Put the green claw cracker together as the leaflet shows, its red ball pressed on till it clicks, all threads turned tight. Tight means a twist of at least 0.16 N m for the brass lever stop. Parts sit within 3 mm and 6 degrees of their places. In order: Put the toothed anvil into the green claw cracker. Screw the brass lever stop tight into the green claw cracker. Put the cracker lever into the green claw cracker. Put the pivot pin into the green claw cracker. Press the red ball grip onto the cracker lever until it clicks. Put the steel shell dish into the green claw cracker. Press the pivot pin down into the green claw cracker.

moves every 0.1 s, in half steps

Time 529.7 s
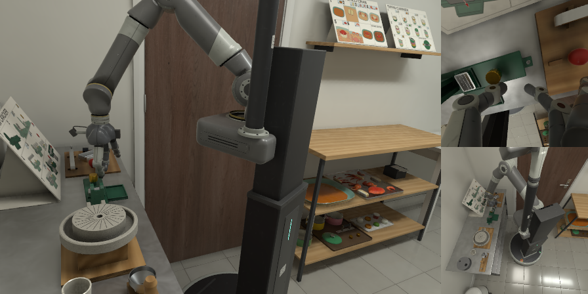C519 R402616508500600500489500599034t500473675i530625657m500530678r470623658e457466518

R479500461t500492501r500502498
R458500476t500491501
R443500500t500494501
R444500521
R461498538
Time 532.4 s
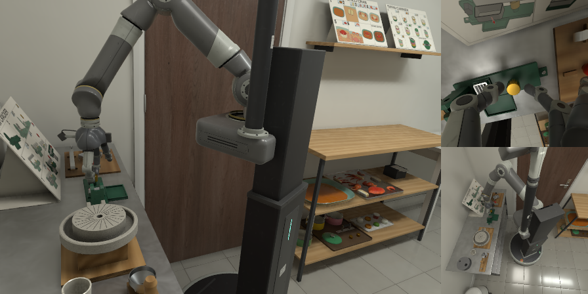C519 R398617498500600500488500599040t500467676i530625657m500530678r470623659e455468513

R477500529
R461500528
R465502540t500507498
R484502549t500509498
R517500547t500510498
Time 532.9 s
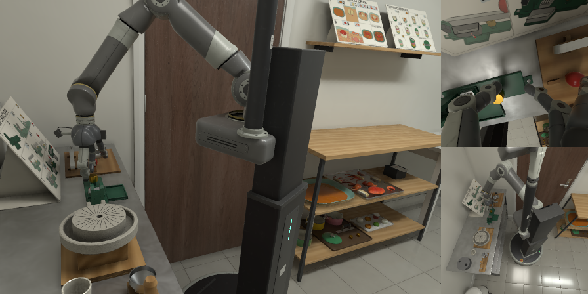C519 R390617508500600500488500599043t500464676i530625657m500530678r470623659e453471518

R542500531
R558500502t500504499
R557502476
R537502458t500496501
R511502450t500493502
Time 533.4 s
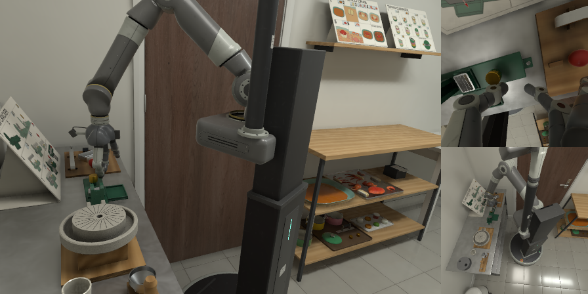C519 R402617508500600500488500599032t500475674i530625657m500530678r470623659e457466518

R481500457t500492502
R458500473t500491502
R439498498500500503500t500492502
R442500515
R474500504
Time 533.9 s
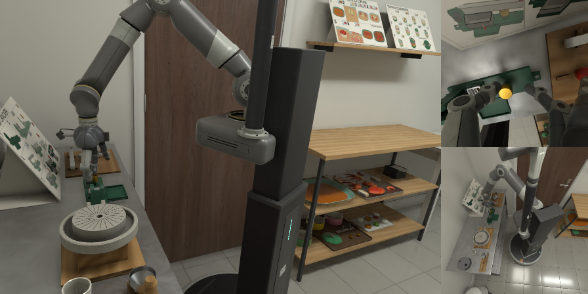C519 R393617502500600500487500599047t500460677i530625657m500530678r470623659e453470515

R506500481t500506499
R524500472t500506499
R529500479t500505499
R521500492
R509498499t500501500
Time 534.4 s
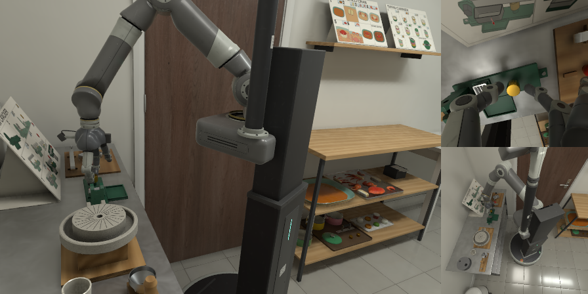C519 R397617498500600500488500599040t500467676i530625657m500530678r470623659e455468512

hold
hold
hold
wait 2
Rt500506500m500495500r500502498
R500498500
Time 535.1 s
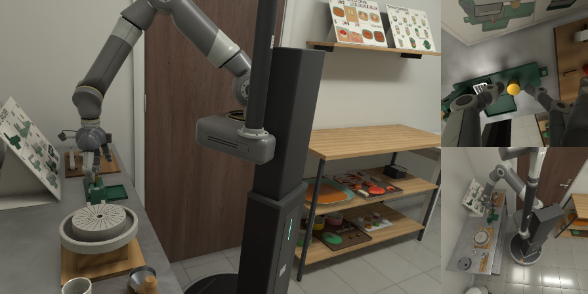C519 R398617498500600500488500599038t500468676i530625657m500530678r470623659e455468512

R500500500
Rt500506500m500495500
Rt500505500m500495500
Rt500501500m500495500
R500500500m500495500
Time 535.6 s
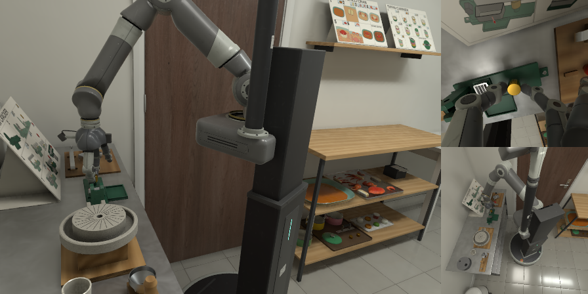C519 R398617498500600500488500599025t500474676i530625657m500522678r470622659e455468512

R500500500500504500500t500505498m500495498
R500500500500528500500t500515495i500495505m500481493r500499500e500500497
R500500500500552500500t500524490i500493506m500469485r500496504
R500500500500564500500t500526489i500493506m500465482r500493506
R501498502500566500500i500492506r500493505
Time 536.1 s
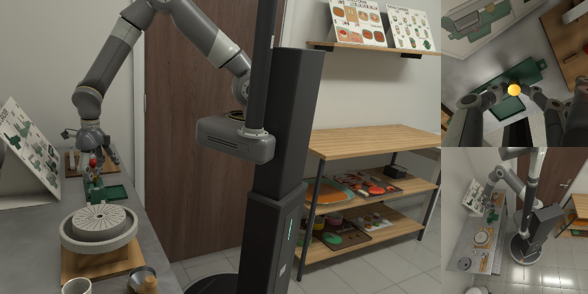C519 R398617498500600500521500598020t500477675i530619662m500520677r470617664e455468509

R501498502500564500500i500492506r500493505
R501498502500564500500i500492506r500493505
R501498502500566500500i500492505r500493505
R503498500500562500500i500492505
R503496500500542500500r500498501
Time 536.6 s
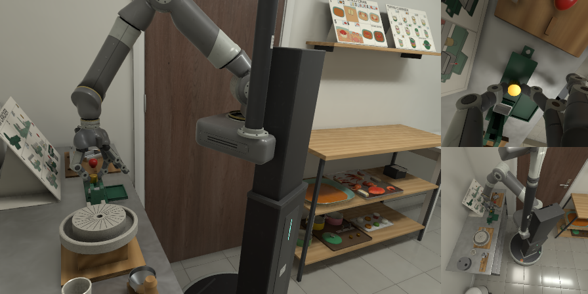C519 R397617498500600500573500569020t500476675i530606671m500520677r470607671e456468502

R503498500500522500500i500494503r500501499
hold
Ri500495502r500498501
Ri500495502r500496502
Ri500495502
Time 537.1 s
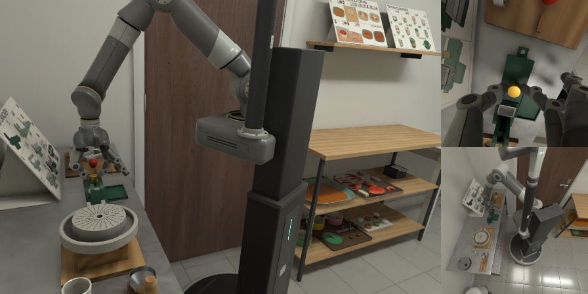C519 R397617499500600500579500561019t500477675i530598675m500520677r470605672e456468501

Rt500519493i500497501m500473488
R506496495t500506498i500501500m500490497r500501499
Rt500499500i500503499m500501500r500503499
R506494495t500498500m500502500
R505488496t500497500m500503500
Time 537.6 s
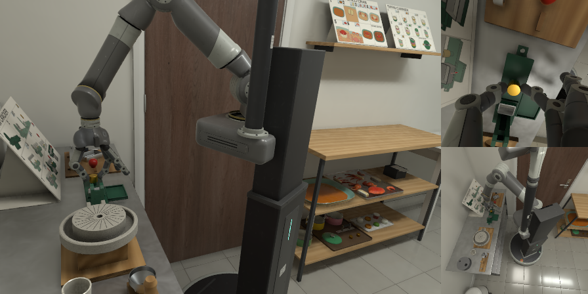C519 R398616498500600500579500561025t500473676i530598675m500522678r470607671e457468500

R503472498t500497499m500503499
R502452499500500500500t500492500i500513492m500509500r500509494
R500420500t500493500i500516490m500508500e541458509
R502396496500498500500t500495500i500516490r500508494e555448511
R509388479500488500500t500498500i500513491r500513490e565446504
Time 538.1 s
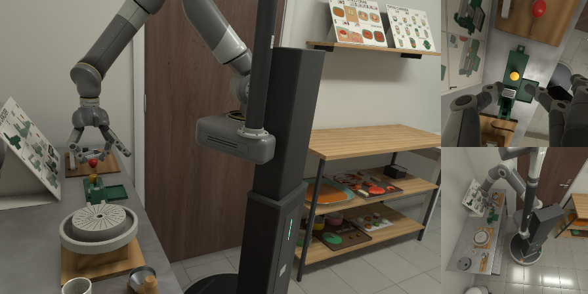C519 R398596497499600500578501562041t500466676i530615665m500531678r470613667e466458502

R519396451500474497500i500511492
R531430418500458497500
R541468391502444499500i500504496
R546492380502438499500r500504496
R546498377499438498500i500501499
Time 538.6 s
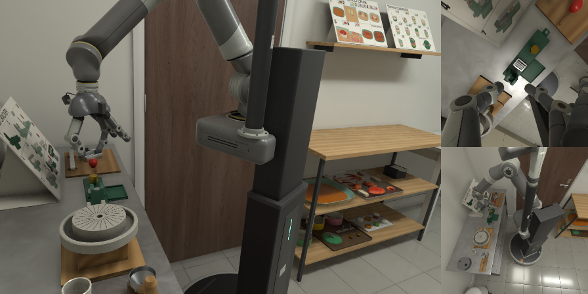C519 R408584471500600500542500591042t500466676i530624658m500531678r470622660e479450497

R549500380499438498500r500504496
R547500381500438500500
R546500380500438500500
R546500380499440498500
R546500380499440498500
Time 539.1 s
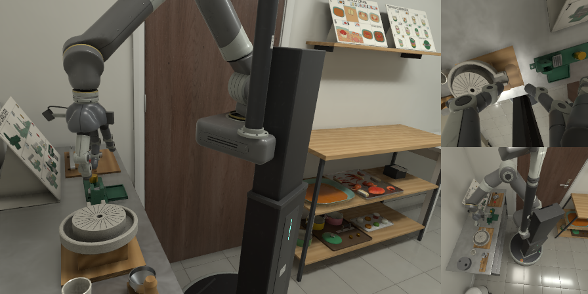C519 R420584438500600501484499599042t500466676i530625657m500531678r470621660e480452488

R546500380499438498500
R549500380498438501500
R547500381498440501500r500505496
R547500381499440498500
R546500380499440498500r500503497
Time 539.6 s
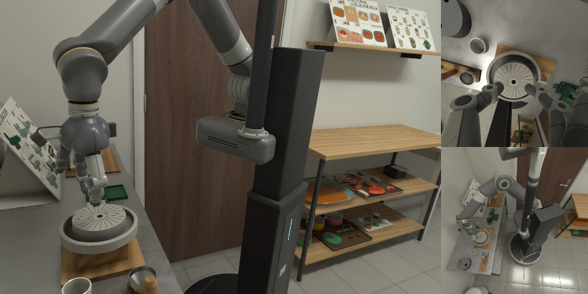C519 R432584408500600501436500577042t500466676i530625657m500531678r470624657e478459475

R546500380498438501500
R547500381498438501500
R547500381497440500500
R546500380499440498500
R546500380500440500500
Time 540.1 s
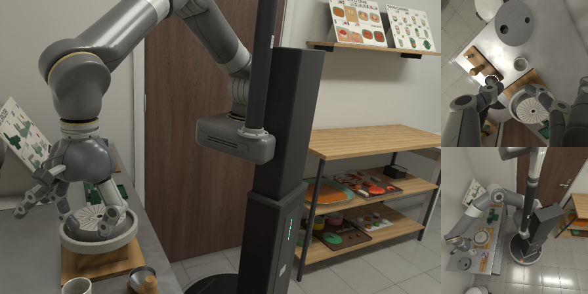C519 R446584371501600501402500522042t500466676i530625657m500531678r470625656e477472457

R547500381498440501500
R546500387497442500500
R543502392497444500500
R536516404498452501500
R531532420498460501500
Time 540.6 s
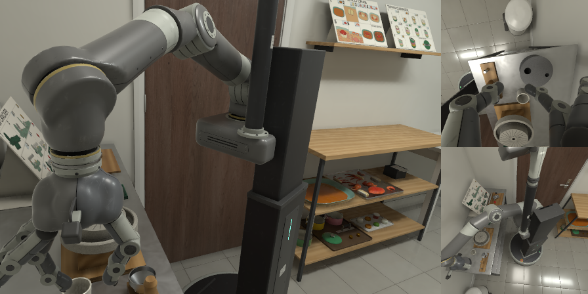C519 R457586342500600501404501471042t500466676i530625657m500531678r470625656e482494437

R525544432498466501500
R516568454498476501500
R510594476498488501500
R503584490497496500500r500499501
R498556497
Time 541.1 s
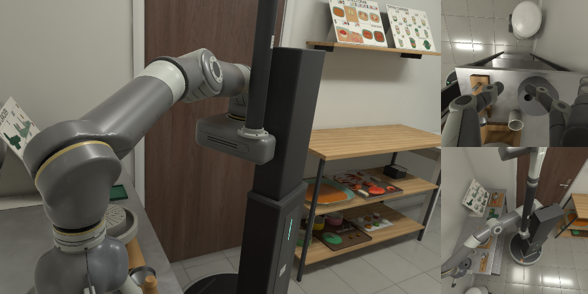C519 R460605333500600501410501456042t500466676i530625657m500531678r470625657e488517426

R497528500
R498512501498500501500
hold
hold
hold
hold
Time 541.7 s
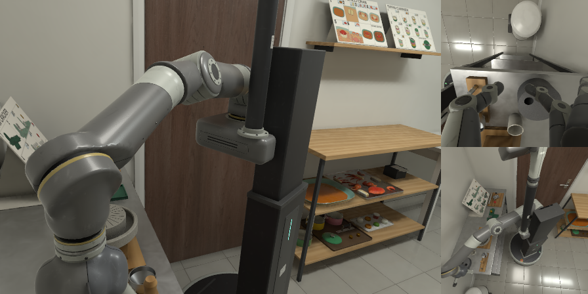C519 R460608333500600500410500456042t500466676i530625657m500531678r470624657e487519426

hold
R500478500
R500452500
R498420507500502500500
R493404518500506500500
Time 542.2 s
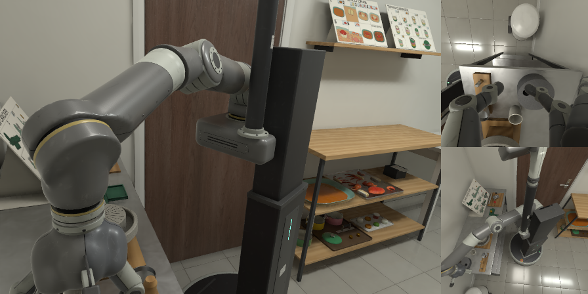C519 R460596334500600500410500457042t500466676i530624657m500531678r470624657e487513427

R481416541500518500500e472412540
R470442564502528499500e460408557
R460462581502532499500
R455480595502540499500
R451494605502546499500
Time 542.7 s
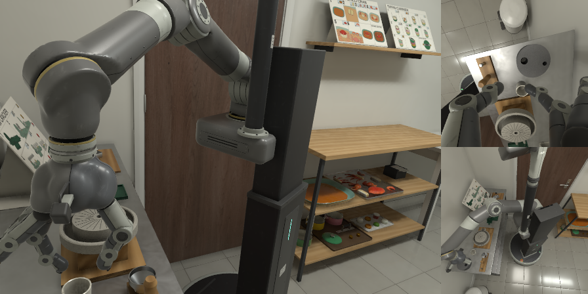C519 R450584355500600500401500487042t500466676i530624657m500531678r470624657e478487443

R445498612500546500500
R444500613500548500500
R445498615502548499500
R445498615502548499500
R444500613502548499500
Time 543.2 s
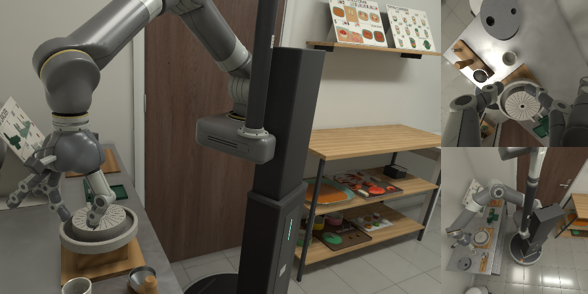C519 R435584386500600499405500533042t500466676i530624657m500531678r470624657e473470463

R445500612502548499500
R445500612502548499500
R445498612500548500500
R444498613500546500500
R445500615502546499500
